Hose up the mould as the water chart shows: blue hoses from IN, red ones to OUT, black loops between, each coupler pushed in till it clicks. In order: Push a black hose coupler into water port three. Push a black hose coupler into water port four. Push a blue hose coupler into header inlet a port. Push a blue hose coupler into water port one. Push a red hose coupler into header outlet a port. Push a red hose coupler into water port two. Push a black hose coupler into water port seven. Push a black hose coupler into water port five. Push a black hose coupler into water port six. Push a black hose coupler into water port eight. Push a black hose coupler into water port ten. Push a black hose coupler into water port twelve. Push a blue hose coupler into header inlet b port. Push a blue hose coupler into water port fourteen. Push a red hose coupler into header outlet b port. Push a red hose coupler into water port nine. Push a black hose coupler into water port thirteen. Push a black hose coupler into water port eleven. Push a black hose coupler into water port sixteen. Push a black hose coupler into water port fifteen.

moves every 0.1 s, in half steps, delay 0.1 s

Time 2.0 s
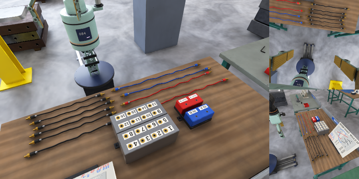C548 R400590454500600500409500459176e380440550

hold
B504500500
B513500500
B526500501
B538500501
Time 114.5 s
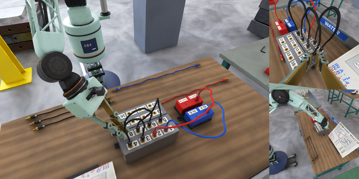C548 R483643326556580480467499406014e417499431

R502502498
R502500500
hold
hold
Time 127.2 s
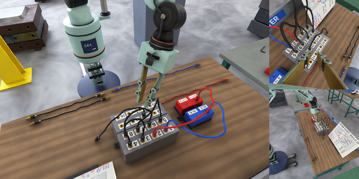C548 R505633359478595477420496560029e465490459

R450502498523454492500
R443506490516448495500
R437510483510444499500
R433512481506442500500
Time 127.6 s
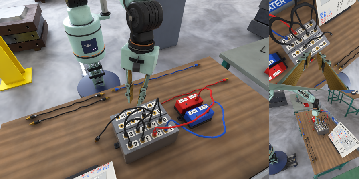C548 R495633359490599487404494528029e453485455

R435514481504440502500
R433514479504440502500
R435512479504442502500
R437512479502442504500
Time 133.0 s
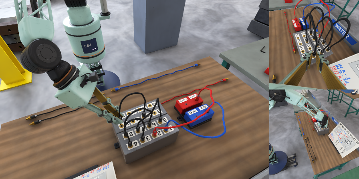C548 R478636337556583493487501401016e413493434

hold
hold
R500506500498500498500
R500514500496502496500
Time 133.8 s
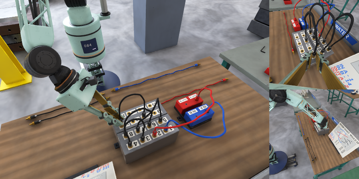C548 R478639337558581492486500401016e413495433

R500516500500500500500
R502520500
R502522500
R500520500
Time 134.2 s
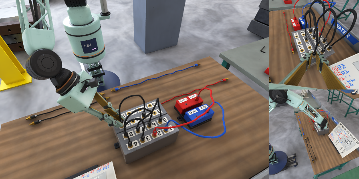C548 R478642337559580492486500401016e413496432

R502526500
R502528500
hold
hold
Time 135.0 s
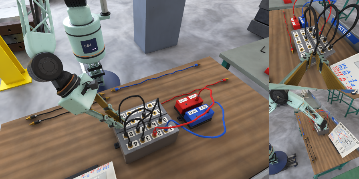C548 R478644337558581492486500401016e413497431

R500504500
R500510500
R500512500
hold
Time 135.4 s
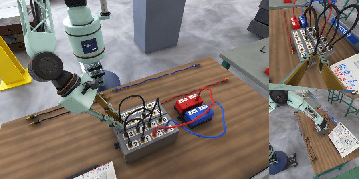C548 R478644337559580491486500401016e413498431

R502508500
R502506500
hold
hold
R502504500500500500510
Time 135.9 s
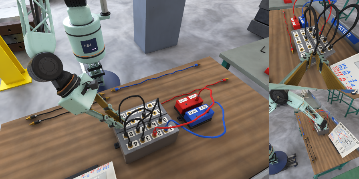C548 R478644337559580492486500401016e413497431

R500500500
R496492500
R488480503500500502500
R477470512502498506500
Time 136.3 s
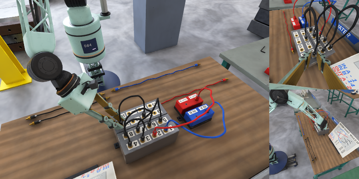C548 R477642337559581492486500401026e412496432

R474466524501496510503
R479470543503492520500
R487484563504490530500
R502500580505488542500
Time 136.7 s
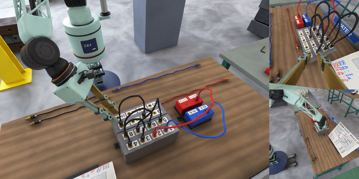C548 R472636346548587495491499400029e414487439

R507514591504484550500
R515520595504482554500
R515524595502482556500
R519526600500480558500
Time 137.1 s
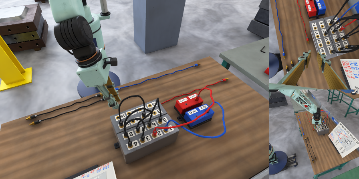C548 R474640366516599499502499400029e430480450

R521530602498478558500
R521532600496480558500
R523532596494480558500
R525532594492480556500
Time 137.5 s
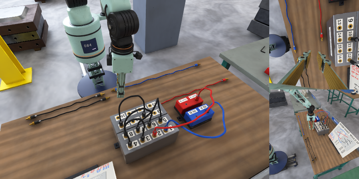C548 R479647387479598495518499402029e453480461

R523530594490482555500
R523530594488484555500
R523528592486486555500
R523528592484486555500
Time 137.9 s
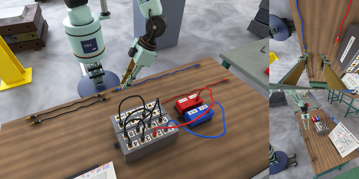C548 R483653407446582482530499405029e479489472

R516530583484488551500
R507536571487490545500
R495536544490494533500
R484534521495496520500
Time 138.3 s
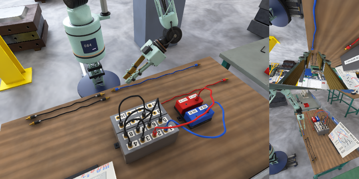C548 R485660421426560469538499407029e501505481

R480526505
R484516499
R492508497
hold
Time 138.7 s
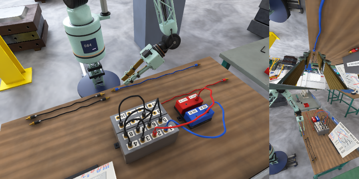C548 R482664422425558469538500408029e503509479

hold
hold
R494504498
R486506495
R475512490500500502500
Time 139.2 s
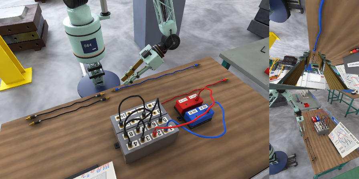C548 R480665421425558469538500408029e503510478

R465516487
R461524485
R465524485
R475522488
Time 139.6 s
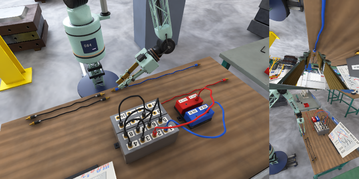C548 R473669418424557469538500407029e501512473

R482520493
R488514497
R492508497
hold
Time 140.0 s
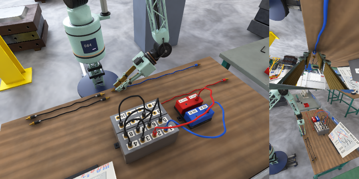C548 R470672417424557469538500408029e501514471

R500502500
R500502500500500500471
hold
hold
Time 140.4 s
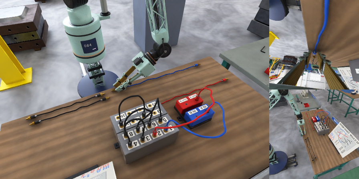C548 R470673417424557469538500408023e501515471

hold
hold
hold
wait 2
R502490498500500498500
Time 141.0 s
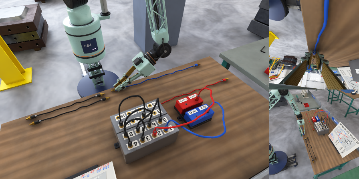C548 R470673417424557469538500408016e501515471

R508480497500502496500
R527468490505508486500
R548458479510514477500
R570452469513520463500
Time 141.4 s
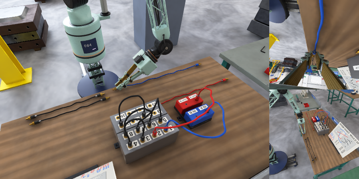C548 R474668415427562472535500406016e498510472

R591452459516524451500
R604458452516522443500
R610464444515518437500
R611468440513512433500
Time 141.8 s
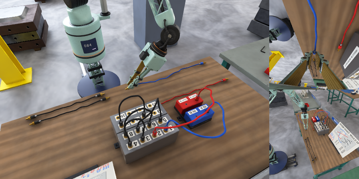C548 R493658407448585490520501402016e485497469

R611470438511508431500
R609470438509508430500
R605470438507508434500
R601470433505510438500
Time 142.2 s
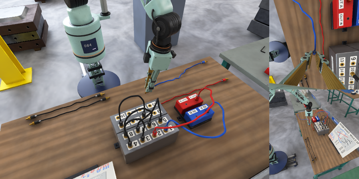C548 R520651393494600500513501401016e469490462

R598472429504512442500
R596474423502514446500
R596472417500518448500
R597472415500518450500
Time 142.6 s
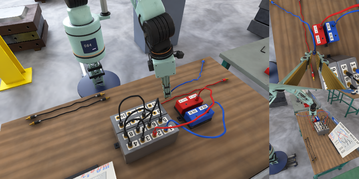C548 R541645377528596502502501400016e463494454

R595474415498518452500
R586486420495516458500
R575498429495514464500
R556512446494510473500
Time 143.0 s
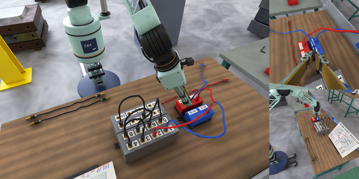C548 R559642360552586497492502400016e463504446

R539520463495506484500
R521522482
R509516491
R500508498
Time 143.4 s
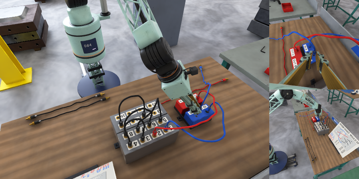C548 R564646355557582494490500401016e464510442

R500504500500502498500
hold
hold
hold
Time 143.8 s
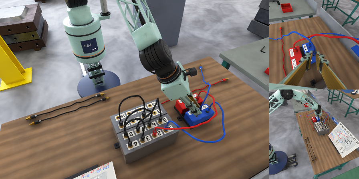C548 R564647355558581494489500401016e464510442

R500506502500500498500
R498512502498500498500
R498516500498500496500
R500514500
R500514500
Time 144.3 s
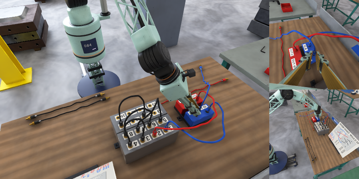C548 R564649355559580493489500401016e464511442

R500512500
R500514500
R502518500
R502522500500500502500
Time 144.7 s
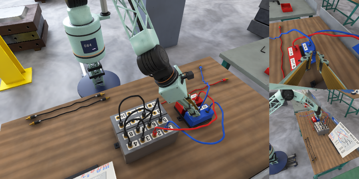C548 R564651355560580493489500401016e464513441

R500522500
R500526500
R500528500
hold
